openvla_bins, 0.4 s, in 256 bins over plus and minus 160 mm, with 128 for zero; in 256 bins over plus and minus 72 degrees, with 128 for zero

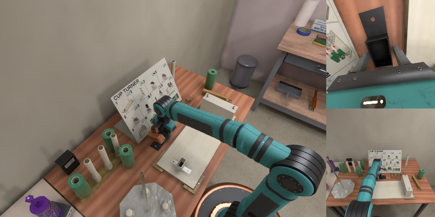R 3 136 1097, -1 66 75, 83 42 -35, 68. Base. Camera 948, 2 -65 -76

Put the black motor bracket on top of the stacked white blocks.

128 130 130 128 128 128 157 128 128 128
